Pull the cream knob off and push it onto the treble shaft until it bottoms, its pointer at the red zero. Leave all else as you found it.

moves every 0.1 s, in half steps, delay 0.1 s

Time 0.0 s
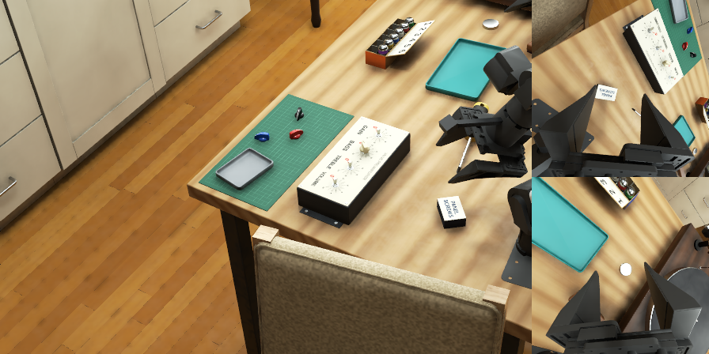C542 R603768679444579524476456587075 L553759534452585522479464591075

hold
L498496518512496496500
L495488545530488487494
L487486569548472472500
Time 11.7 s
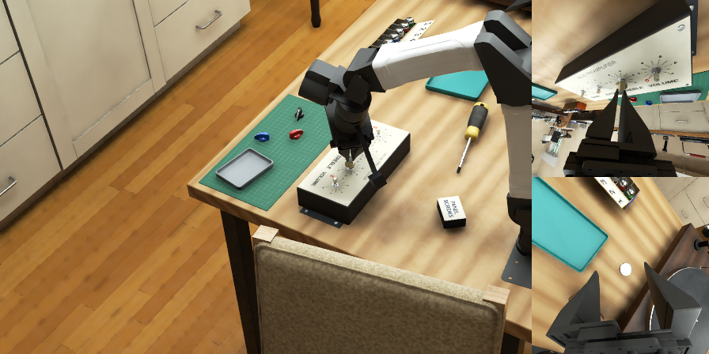C542 R603768679444579524476456587075 L512778563490584554403503476007

L628640405443498434500
L500500500500500500500
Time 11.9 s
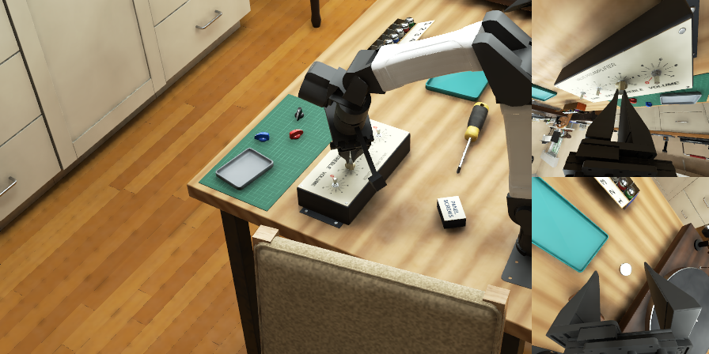C542 R603768679444579524476456587075 L512778564489583555403503476007

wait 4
L504502495
L504496495
L504490495
L504486495
hold
hold
hold
L504490495496500499526
L504490495496500499533
L504480495
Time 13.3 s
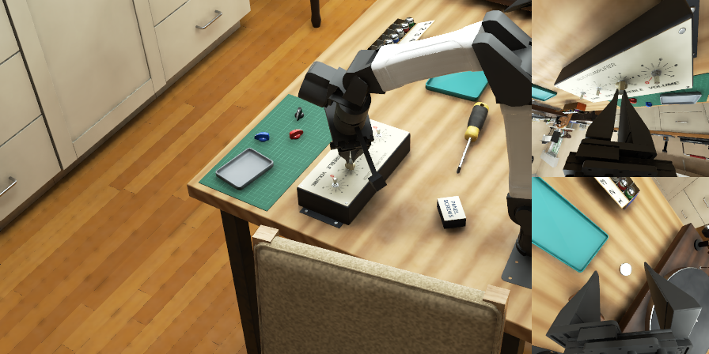C542 R603768679444579524476456587075 L512778564489583555403503476012

L503466492498500499517
L502442482
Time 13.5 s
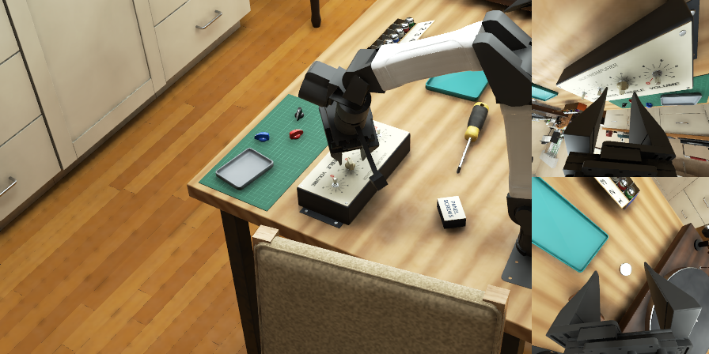C542 R603768679444579524476456587075 L513778563491583554403504476040

L502418469499500502515
L506406451
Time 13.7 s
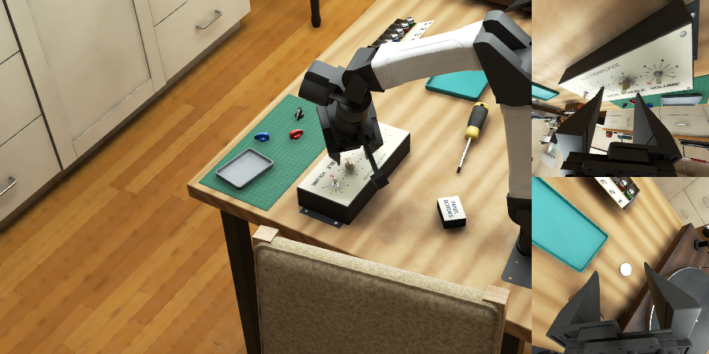C542 R603768679444579524476456587075 L513777563491584554403505476052

R500500500 L511402432501500504508
L516410429
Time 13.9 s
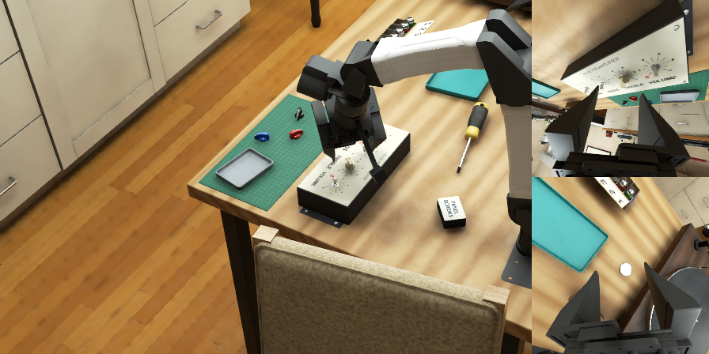C542 R603768679444579524476456587075 L512772561491584553403505476067

L519428439
L521450458
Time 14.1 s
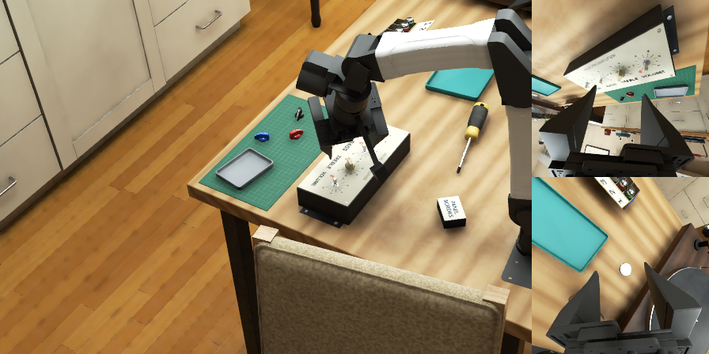C542 R603768679444579524476456587075 L512767556488584553403503474075

L518466479
L513476492503506499500
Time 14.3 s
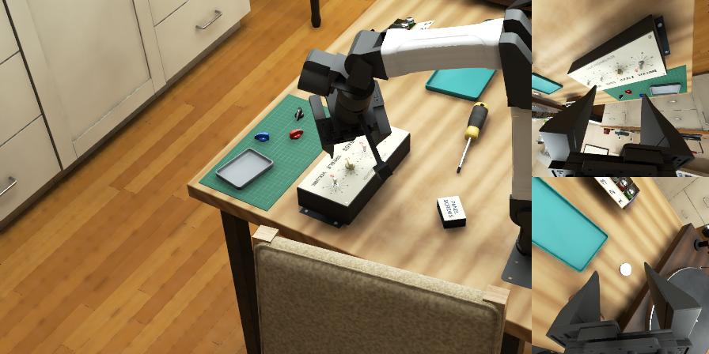C542 R603768679444579524476456587075 L512763552488584553404503474075

hold
hold
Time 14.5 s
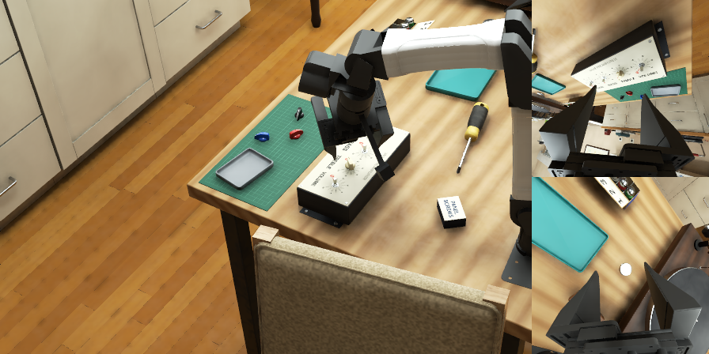C542 R603768679444579524476456587075 L514763551490585552403504475075

hold
hold
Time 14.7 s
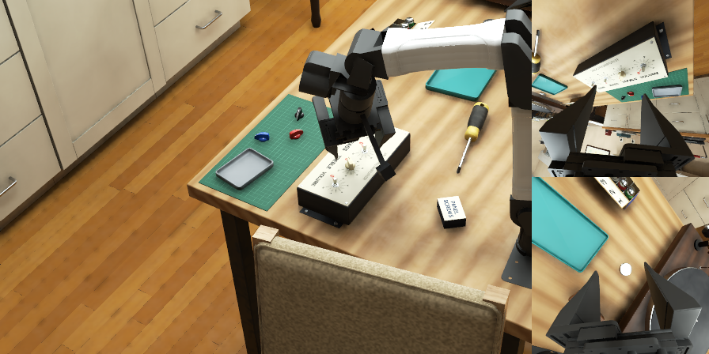C542 R603768679444579524476456587075 L514763551491585552403505475075

hold
hold
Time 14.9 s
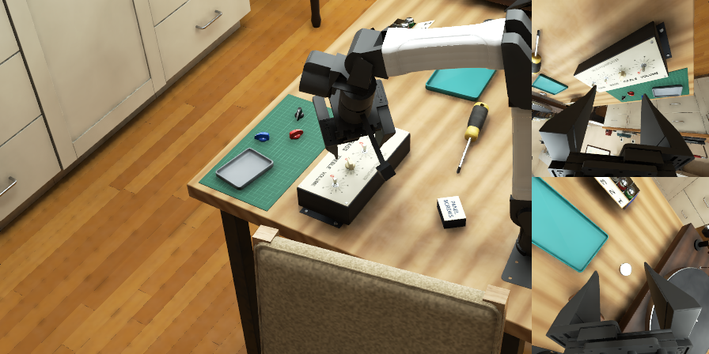C542 R603768679444579524476456587075 L514762551491585552403505475075

hold
hold
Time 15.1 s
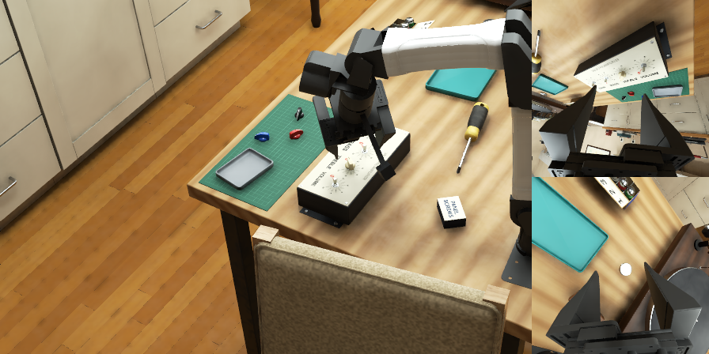C542 R603768679444579524476456587075 L514762551491585552403505475075

L497482501
hold
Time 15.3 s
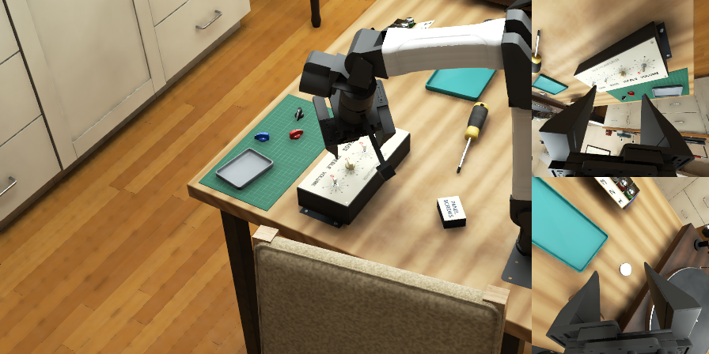C542 R603768679444579524476456587075 L514762551491585552403505475075

hold
hold
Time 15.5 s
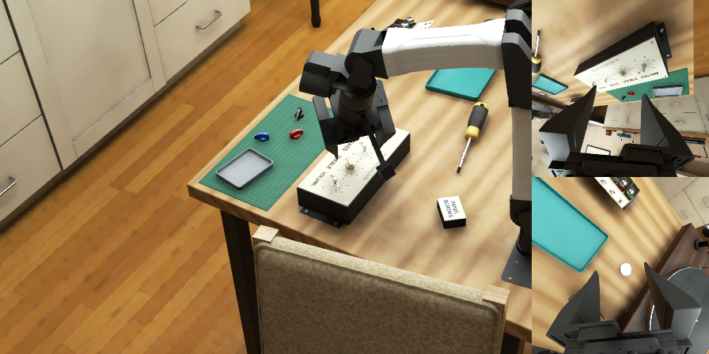C542 R603768679444579524476456587075 L514762551491585552403505475075

done
